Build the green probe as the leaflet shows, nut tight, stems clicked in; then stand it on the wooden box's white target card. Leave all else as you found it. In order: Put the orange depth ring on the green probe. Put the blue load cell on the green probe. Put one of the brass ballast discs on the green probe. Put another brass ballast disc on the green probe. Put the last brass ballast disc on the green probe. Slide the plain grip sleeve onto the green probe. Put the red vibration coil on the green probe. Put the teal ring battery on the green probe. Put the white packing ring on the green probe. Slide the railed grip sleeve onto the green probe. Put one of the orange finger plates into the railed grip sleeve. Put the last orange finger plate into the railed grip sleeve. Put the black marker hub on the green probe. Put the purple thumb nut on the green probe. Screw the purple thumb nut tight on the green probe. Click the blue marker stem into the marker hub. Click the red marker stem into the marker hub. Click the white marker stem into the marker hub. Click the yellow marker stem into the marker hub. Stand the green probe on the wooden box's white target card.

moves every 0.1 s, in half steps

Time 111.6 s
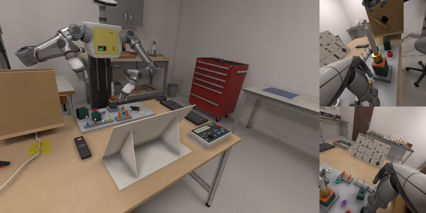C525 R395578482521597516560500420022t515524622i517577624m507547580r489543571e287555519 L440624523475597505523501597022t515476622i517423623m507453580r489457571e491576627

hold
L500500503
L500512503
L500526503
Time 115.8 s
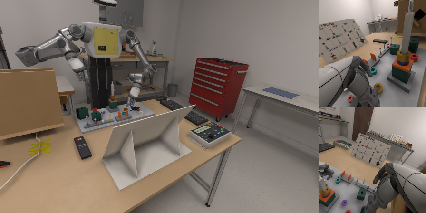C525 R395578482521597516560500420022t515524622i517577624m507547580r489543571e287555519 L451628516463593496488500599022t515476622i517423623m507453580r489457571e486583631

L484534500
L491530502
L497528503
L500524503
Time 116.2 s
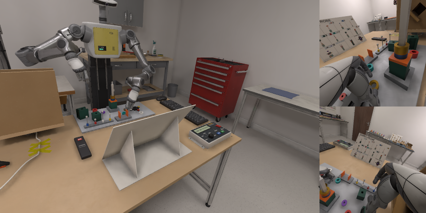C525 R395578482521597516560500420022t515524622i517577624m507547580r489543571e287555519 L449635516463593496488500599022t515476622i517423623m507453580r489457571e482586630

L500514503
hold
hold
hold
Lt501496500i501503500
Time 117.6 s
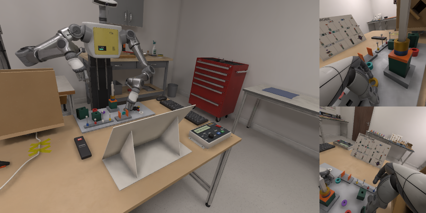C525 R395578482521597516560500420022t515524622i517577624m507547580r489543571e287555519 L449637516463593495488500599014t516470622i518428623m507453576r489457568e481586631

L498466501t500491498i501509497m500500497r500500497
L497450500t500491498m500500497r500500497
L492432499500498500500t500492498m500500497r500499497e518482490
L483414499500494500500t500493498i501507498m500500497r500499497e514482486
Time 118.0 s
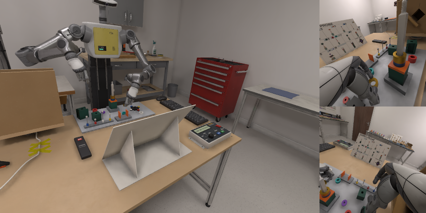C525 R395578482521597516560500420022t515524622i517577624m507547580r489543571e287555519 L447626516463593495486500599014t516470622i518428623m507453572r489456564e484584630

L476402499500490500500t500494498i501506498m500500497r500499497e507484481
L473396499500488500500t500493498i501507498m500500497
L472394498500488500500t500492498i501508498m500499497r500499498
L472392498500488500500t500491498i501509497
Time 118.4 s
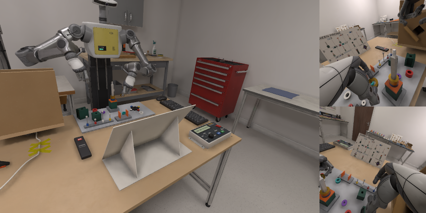C525 R395578482521597516560500420022t515524622i517577624m507547580r489543571e287555519 L442605515464593491478501598014t516470622i518428624m507452568r489455561e485582626

L469394497501488502500t500491498m500499499r500498499
L465396498501486502500t500491498
L458406496500482500500t500491498
L445420494500476500500t500491498
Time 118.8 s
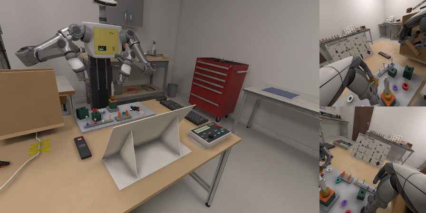C525 R395578482521597516560500420022t515524622i517577624m507547580r489543571e287555519 L436587514464593488469500595014t516470622i518428623m507452568r489453560e483578617

L441444492500476500500t500491498e460488443
L448470494500480500500t500491497i502509497
L466488497500486500500t500491497
Lt500491497
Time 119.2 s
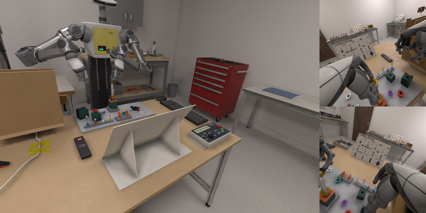C525 R395578482521597516560500420022t515524622i517577624m507547580r489543571e287555519 L426580512466592483455500589013t516469622i518429624m507452568r489453560e475577609

Lt500491497
Lt500491497
Lt500491497
Lt500491497
Lt500491498
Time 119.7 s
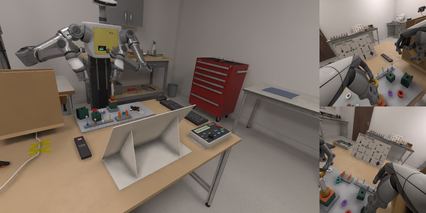C525 R395578482521597516560500420022t515524622i517577624m507547580r489543571e287555519 L426580512466592483455500589013t516469622i519429624m507452568r489453560e475577608

L501498504494500502500t500491498i501510496
L501500507485500507500t500491498
L502502509482500510500t500491497
L502504509484500509500t500491497
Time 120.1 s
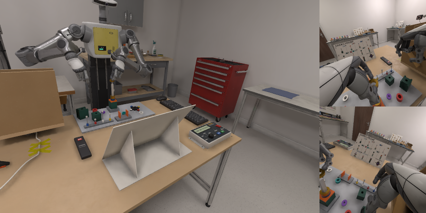C525 R395578482521597516560500420022t515524622i517577624m507547580r489543571e287555519 L426580512462589475454506589013t516469623i518429624m507452568r489453560e475581613

L502510506490502506500t500491497
L501518504t500491497
L501522502498500501500t500491497
L500524503t500491497
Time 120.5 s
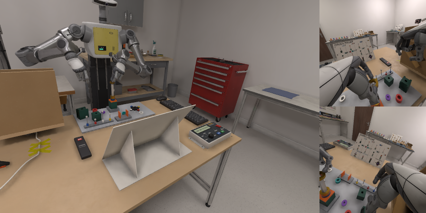C525 R395578482521597516560500420022t515524622i517577624m507547580r489543571e287555519 L426584512460587472455508589013t516469622i518429624m507452568r489453560e474584617

L500524503t500491497
L501524504t500491497
L501532504t500491497
L500546503t500491497
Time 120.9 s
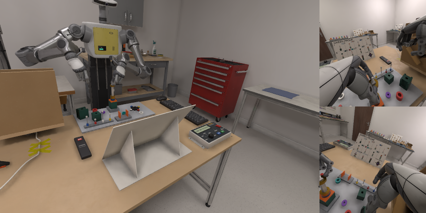C525 R395578482521597516560500420022t515524622i517577624m507547580r489543571e287555519 L426591513460587472455508589013t516469622i518429624m507452568r489453560e473586620

L500556503t500491497e492518522
L501562502t500491497e492518525
L503562503t500491497e491518523
L501556504t500491497e490516522
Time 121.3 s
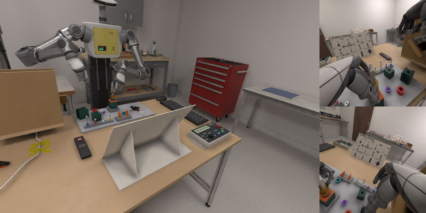C525 R395578482521597516560500420022t515524622i517577624m507547580r489543571e287555519 L426602512460587472455508589013t516469622i518429624m507452568r489453560e471590625

L501536504t500491498
L500514503t500491498
Lt500491498
Lt500491497
Ri500501500 Lt500492498i501508497
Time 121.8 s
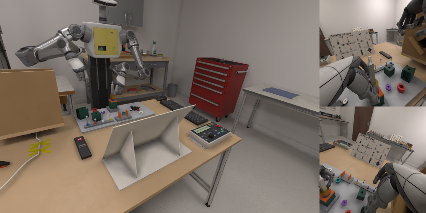C525 R395578482521597516560500420022t515524622i517577624m507547580r489543571e287555519 L426607513460587472455508589013t516469623i518429624m507452568r489453560e470592627

R506516495502498499500t499496500i499504500 Lt500497499i501503499
R513540487500496497500t498493502i499508502 L501496502t500501500i500499500
R519564479502494496500 L501496502
R525576474503492495500 L501496502t500502500
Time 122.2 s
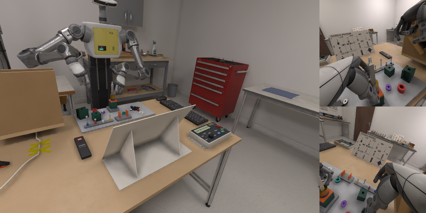C525 R398586479522596517562500422031t514518624i516584625m507547580r489543571e289559520 L426607513460587472455508589014t516470622i518429624m507452568r489453560e470592627

R528584471505490493500 L507496505i500498500
R527584470503490495500 L516494510t499505500i499495500m500501505r500502505
R525584471503492495500 L530488517t499506500i499494500m500501506
R525580471502492493500 L542482522m500500506r500501506
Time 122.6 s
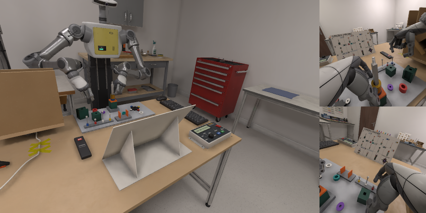C525 R403603473524594523568501426033t514517624i516585626m507547580r489543571e296566521 L429606514460587472455508589020t516474623i517424624m507453572r489455564e472591628

R522570476502494496500 L556472529500498500500m500500507r500501506
R517556480500494497500 L566464536502496499500m500500506r500501505e552478527
R511532491 L579454541504494499500
R503510497 L585448546507490499500m500500502r500501502
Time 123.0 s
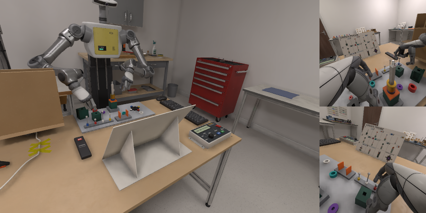C525 R407615469525593526571501430033t514517624i516585626m507547580r489543571e301569521 L442599520461588472452507588023t515477622i517422624m507453579r489456570e482588635

L589444550509488498500
L591444552510488497500
L591444549510488497500e560454528
R501498502 L587446547509488498500e558452529
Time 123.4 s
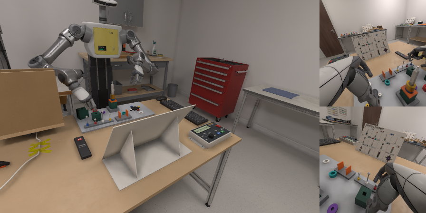C525 R407616469525594525571500429033t514517624i516585626m507547580r489543571e301570521 L461588530465590474445503583023t515477622i517422624m507453580r489457571e493580641

L576452541507490499500e547458525
L560462534506492498500
L535476520
L513490510
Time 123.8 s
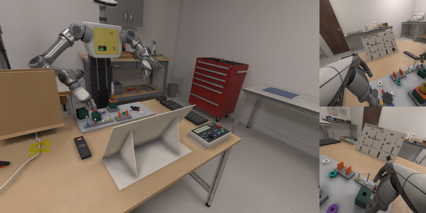C525 R407616469525594525571500429033t514517624i516585626m507547580r489543571e301570521 L473581537468591475440501580023t515477622i517422624m507453580r489457571e501574646

L503498503503500500500
hold
hold
R505512509
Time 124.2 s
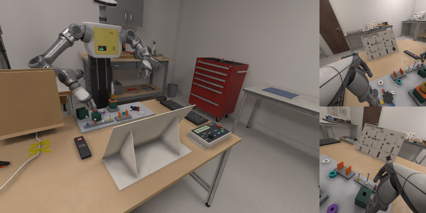C525 R407616468525594525571500429033t514517624i516585626m507547580r489543571e301570521 L474581537467592476440500580023t515477622i517422624m507453580r489457571e501573646

R512528514502500499500
R515538518
R514536517
R512532514
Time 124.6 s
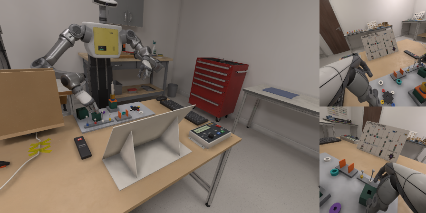C525 R410623471525593526571500429033t514517624i516585626m507547580r489543571e304574523 L474581537467592476440500580023t515477622i517422624m507453580r489457571e501573646

R506530508
R502528506
R500524503
R500514503
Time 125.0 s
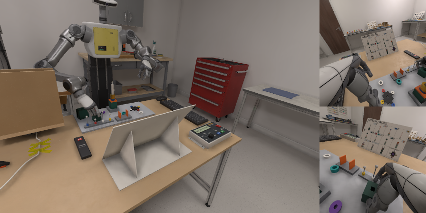C525 R411629472525593526571500429033t514517624i516585626m507547580r489543571e305576525 L473581537467592476440500580023t515477622i517422624m507453580r489457571e501573646

hold
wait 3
Rt500501498i500498498
Rt501505498i501495498
hold
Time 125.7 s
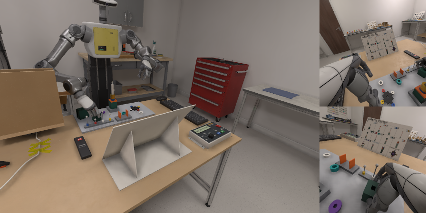C525 R411629472525593526571500429030t514519623i516583624m507547580r489543571e306577525 L474581537467592476440500580023t515477622i517422624m507453580r489457571e501573646

Ri501496499
Rt499496502i500495500
Rt499498501i500497499
Rt500506500i501494498m500500498r500500498
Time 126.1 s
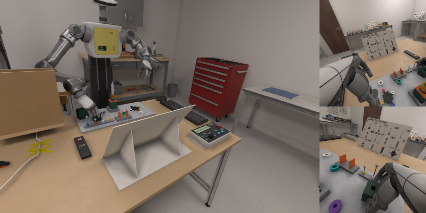C525 R411629472525593526571500429028t514518624i517578624m507547580r489543571e306577525 L474581537467592476440500580023t515477622i517422624m507453580r489457571e501573646

Rt501513498i502489496m500500496r500500497
R498496501t501514498i502488496r500500497
R498486501t501513496i502487496m500500497r500500497
R500474503t501513496m500500497r500500497
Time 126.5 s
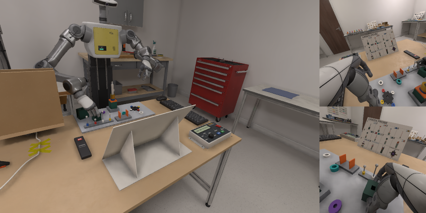C525 R411629472525593526571500429025t515521624i517576623m507547576r489543568e305576525 L474581537467592476440500580023t515477622i517422624m507453580r489457571e501573646

R500458506t501513496m500500497r500500497
R496446511t501512497m500500497r500501497
R488430529500502500500t501512497m500500497r500501497
R481422549500504500500t501512498m500500497r500501497
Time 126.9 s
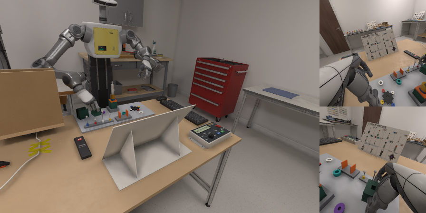C525 R410619475526593525570500429025t515521622i517576623m507547572r489544564e302574524 L474581537467592476440500580023t515477622i517422624m507453580r489457571e501573646

R478416561500504500500t501512498m500500497r500501497
R477414563500504500500t501512498m500501498
R477412563500504500500t501513497m500501498r500501499
R479412565503504500500t501513497m500502499r500502499
